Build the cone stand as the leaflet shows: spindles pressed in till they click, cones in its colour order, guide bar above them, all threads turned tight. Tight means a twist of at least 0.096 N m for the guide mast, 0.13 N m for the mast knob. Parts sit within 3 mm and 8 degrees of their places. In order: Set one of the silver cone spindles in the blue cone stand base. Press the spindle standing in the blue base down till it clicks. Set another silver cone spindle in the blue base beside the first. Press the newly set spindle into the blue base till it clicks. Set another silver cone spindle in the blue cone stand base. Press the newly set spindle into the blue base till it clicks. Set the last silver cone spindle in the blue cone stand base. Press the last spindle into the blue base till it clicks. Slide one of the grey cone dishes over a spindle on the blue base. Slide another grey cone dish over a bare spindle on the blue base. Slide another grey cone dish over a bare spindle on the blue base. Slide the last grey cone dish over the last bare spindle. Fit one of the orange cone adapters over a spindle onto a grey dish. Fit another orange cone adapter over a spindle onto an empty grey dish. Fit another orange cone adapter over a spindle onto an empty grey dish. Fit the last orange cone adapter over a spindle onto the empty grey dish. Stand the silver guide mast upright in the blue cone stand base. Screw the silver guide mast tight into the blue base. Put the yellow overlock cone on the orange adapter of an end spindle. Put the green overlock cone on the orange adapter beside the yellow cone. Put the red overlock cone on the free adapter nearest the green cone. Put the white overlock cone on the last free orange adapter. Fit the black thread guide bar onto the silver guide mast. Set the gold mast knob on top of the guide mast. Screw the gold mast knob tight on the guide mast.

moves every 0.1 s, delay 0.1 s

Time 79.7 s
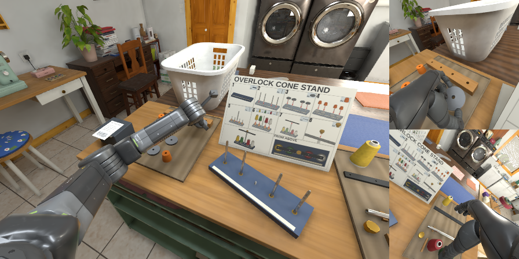C539 R616556292500600500543500590096t515488623i521606624m504606625r487607622l472604602e631545204 L504613400540588524551500414034t515487611i515419611m506456567r490459559l479460554e433589324 E525535

L520461470500507500500
L522467467499508500500
L525472463499508500500
L525476462500508500500
L527480460500509499500e511496503
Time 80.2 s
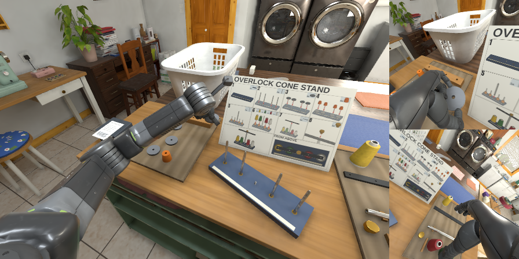C539 R616556292500600500543500590096t515488623i521606624m504606625r487607622l472604602e631545204 L516596383543588518539500408034t515487611i515419611m506456565r490459559l479460553e436586326 E525535

L527484459499509499500e513496503
L527487458499509500500e516498503
L528489458500509500500e520499502
L528490458500509500500
L529492457500509500500
